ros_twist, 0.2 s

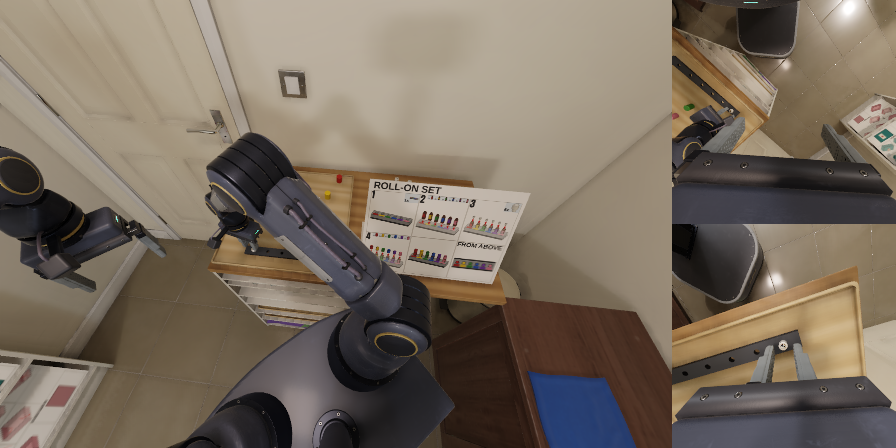R 515 -41 53, 0 0 -100, 82 57 0, 27. L 413 168 324, 0 0 -100, 0 100 0, 110. Base. Head -35 55. Camera 32 -41 739, 47 -33 -82, -58 -82 0

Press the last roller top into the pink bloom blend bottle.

right_twist: {linear: {x: 0.001, y: 0.001, z: -0.003}, angular: {x: 0.00, y: 0.00, z: 0.00}}
right_gripper: {position: 0.027}
left_twist: {linear: {x: 0.000, y: 0.000, z: 0.000}, angular: {x: 0.00, y: 0.00, z: 0.00}}
left_gripper: {position: 0.110}
cmd_vel: {linear: {x: 0.000, y: 0.000}, angular: {z: 0.00}}
head: {pan: 0.00, tilt: 0.00}
